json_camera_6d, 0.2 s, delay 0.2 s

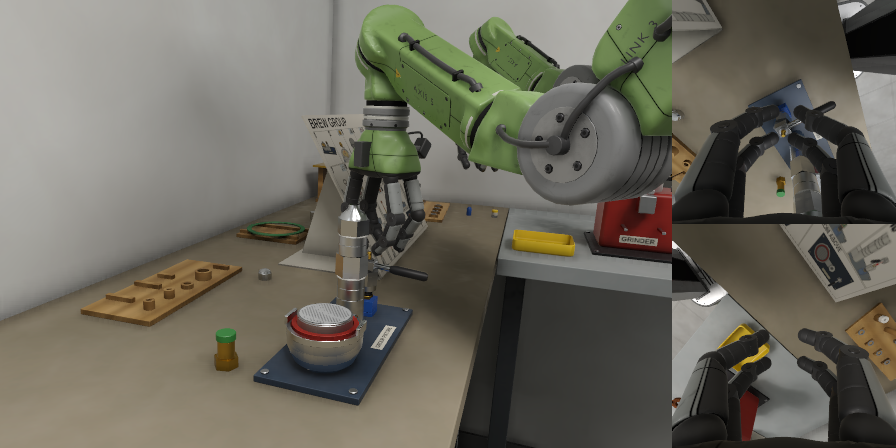R 314 -131 1137, -3 97 22, -47 -21 85, 31, tips 18 -23 146, 18 24 147, -18 24 147, -18 -24 147. L 59 23 709, -3 97 22, 67 18 -72, 15, tips 19 18 146, 18 -13 146, -18 -14 147, -18 13 147. Base. Camera 287, 3 -97 -22
{"right": {"position": [0.314, -0.131, 1.137], "rotation": [-0.880, 0.076, -0.468, -0.473, -0.214, 0.855], "gripper": 0.031, "thumb": [0.018, -0.023, 0.146], "index": [0.018, 0.024, 0.147], "middle": [-0.018, 0.024, 0.147], "ring": [-0.018, -0.024, 0.147]}, "left": {"position": [0.059, 0.023, 0.709], "rotation": [0.744, -0.128, 0.656, 0.668, 0.184, -0.721], "gripper": 0.015, "thumb": [0.019, 0.018, 0.146], "index": [0.018, -0.013, 0.146], "middle": [-0.018, -0.014, 0.147], "ring": [-0.018, 0.013, 0.147]}, "base": [0.000, 0.000, 0.000]}

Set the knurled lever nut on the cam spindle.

{"right": {"position": [0.314, -0.131, 1.137], "rotation": [-0.880, 0.076, -0.468, -0.473, -0.213, 0.855], "gripper": 0.031, "thumb": [0.018, -0.024, 0.146], "index": [0.018, 0.024, 0.147], "middle": [-0.018, 0.023, 0.147], "ring": [-0.018, -0.024, 0.147]}, "left": {"position": [0.059, 0.016, 0.708], "rotation": [0.744, -0.128, 0.656, 0.668, 0.184, -0.721], "gripper": 0.018, "thumb": [0.019, 0.018, 0.146], "index": [0.018, -0.017, 0.146], "middle": [-0.018, -0.015, 0.147], "ring": [-0.018, 0.014, 0.147]}, "base": [0.000, 0.000, 0.000]}
